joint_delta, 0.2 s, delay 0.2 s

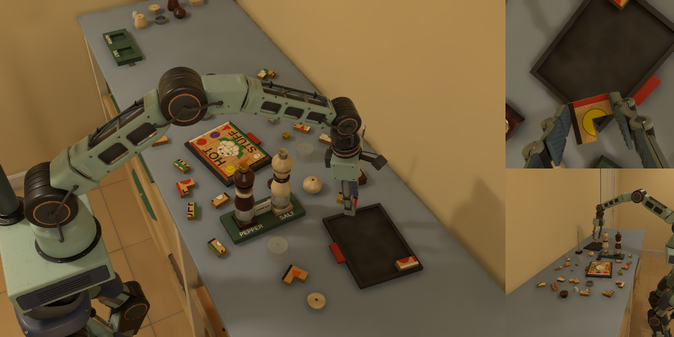R joints 9 51 -8 61 6 57 26, 702 -171 129, 18 -8 -98, -66 -74 -6, 51. Torso joints 387. Base. Camera 96 -846 1135, 30 63 -72, 90 -44 0

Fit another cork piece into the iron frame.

R525589547357482505347495
